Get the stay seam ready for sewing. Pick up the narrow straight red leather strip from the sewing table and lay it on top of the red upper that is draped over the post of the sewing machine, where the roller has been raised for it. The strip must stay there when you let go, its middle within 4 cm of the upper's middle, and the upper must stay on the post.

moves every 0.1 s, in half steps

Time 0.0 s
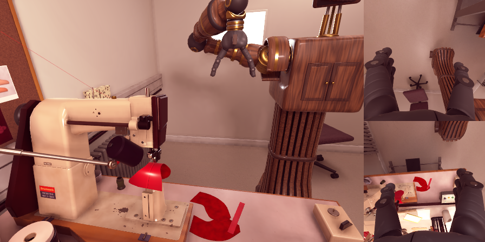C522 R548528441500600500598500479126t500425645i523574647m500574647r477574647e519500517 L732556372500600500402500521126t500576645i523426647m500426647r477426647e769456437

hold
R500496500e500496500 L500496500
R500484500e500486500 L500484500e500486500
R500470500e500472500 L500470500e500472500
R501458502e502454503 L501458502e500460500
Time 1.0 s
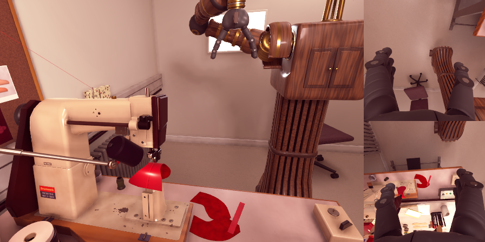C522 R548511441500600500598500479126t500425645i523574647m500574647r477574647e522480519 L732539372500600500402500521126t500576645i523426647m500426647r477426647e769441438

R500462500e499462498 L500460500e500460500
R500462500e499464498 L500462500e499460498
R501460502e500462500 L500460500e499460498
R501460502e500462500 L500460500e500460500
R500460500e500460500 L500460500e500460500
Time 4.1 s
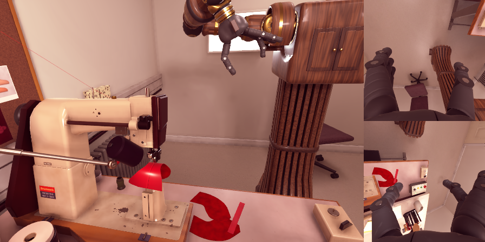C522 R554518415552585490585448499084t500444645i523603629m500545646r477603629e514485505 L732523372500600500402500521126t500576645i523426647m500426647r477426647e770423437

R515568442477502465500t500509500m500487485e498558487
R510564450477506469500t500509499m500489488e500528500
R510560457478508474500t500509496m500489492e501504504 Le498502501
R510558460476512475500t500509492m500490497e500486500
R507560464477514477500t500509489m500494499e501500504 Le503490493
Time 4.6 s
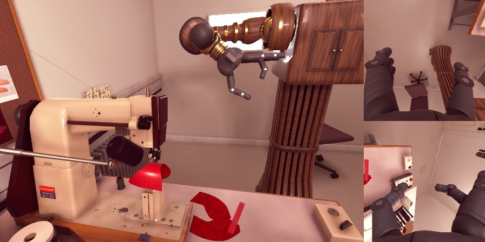C522 R558535401573562471566426508053t500456642i523603629m500527631r477603629e513493504 L732522372500600500402500521126t500576645i523426647m500426647r477426647e770422437

R505564468477518479500t500513487m500495500e501516502
R502556470479520483500t500511490m500497500e501512504
R498552475480520484500t500509494e504536514
R497560478477526487500t500507498e509554521
R493568478475536488500t500506500e514566529
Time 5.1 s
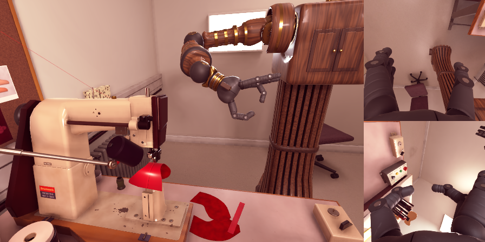C522 R559551393574541446555417513033t500471628i523603629m500522631r477603629e515502507 L732523372500600500402500521126t500576645i523426647m500426647r477426647e769423437

R488572482477542491500t500505500m500499499e520566537
R486572486480546494500t500506499i500498502m500495498r500497502
R483566492484548498500t500502500i500499500m500499500r500499500
R480564499491550504500t500501499i500498501m500496499r500499501
R477562505498550508500t500500501i500500499m500502501r500502499
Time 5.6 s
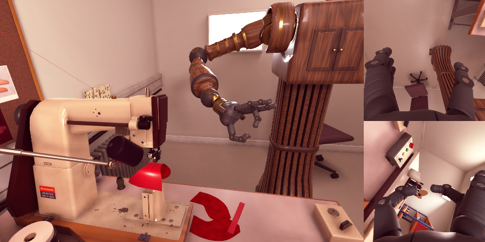C522 R553570390544526414556417503025t500477628i523600631m500519630r477601630e522520518 L732523372500600500402500521126t500576645i523426647m500426647r477426647e769423437

R478560510503548512500
R482558512512544514500i500502498
R486558514517540515500
R488554515523536516500
R494552513530528516500i500502498
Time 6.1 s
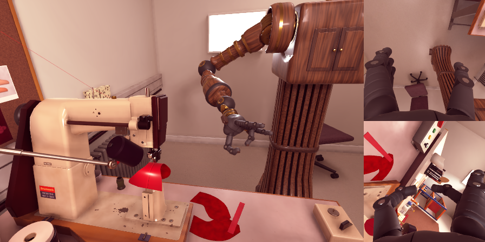C522 R548586393504540408561426471027t500477629i523597634m500521630r477602630e534537528 L732523372500600500402500521126t500576645i523426647m500426647r477426647e769423437

R497548507535520517500
R500548500537512516500i500503497
R497546492540506517500i500504496
R496546486542498516500i500505496
R493546478545492514500
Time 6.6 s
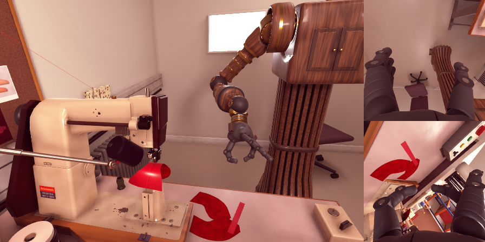C522 R547600393487568428566451443027t500477629i523595635m500521630r477602630e550558520 L732523372500600500402500521126t500576645i523426647m500426647r477426647e769423437

R490548471545488511500
R491548468548484507500i500504496
R491548468548482504500i500504496
R495546470549480501500
R500544474548478497500
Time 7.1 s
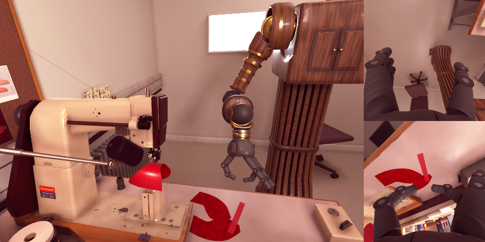C522 R545612386491590457577479439027t500477629i523599633m500521630r477602630e563571491 L732523372500600500402500521126t500576645i523426647m500426647r477426647e770423437

R504536481546480494500
R507528486541482492500
R509516492529486493500
R508508497518492495500
R504502499509496499500
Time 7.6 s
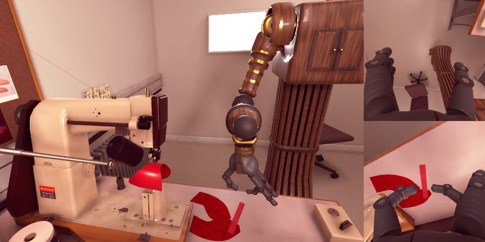C522 R547621382501600492586495449027t500477629i523599633m500521630r477602630e569570469 L732523372500600500402500521126t500576645i523426647m500426647r477426647e769423437

R501500502
hold
L500500500
R501500497
R501508497
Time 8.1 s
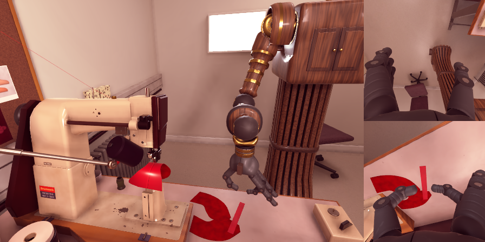C522 R547621382501600493586495449027t500477629i523599633m500521630r477602630e569570468 L732523372500600500402500521126t500576645i523426647m500426647r477426647e770423437

R501518502
R501538504500502500500
R501558504
R501558502
R503544501
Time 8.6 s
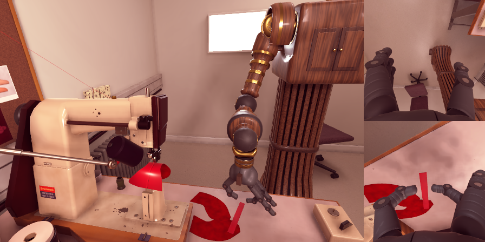C522 R547632382501600493586496449027t500477629i523599633m500521630r477602630e572571468 L732523372500600500402500521126t500576645i523426647m500426647r477426647e769423437

R502530499
R500522500
R498516501
R500510500
hold
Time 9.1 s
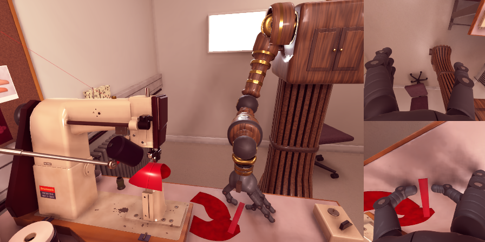C522 R547638382501600493586496449026t500477629i523599633m500521630r477602630e573571467 L732523372500600500402500521126t500576645i523426647m500426647r477426647e769423437

R501504502
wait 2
Rt500504500m500495500
hold
Rm500495500
Rt500503501m500495500
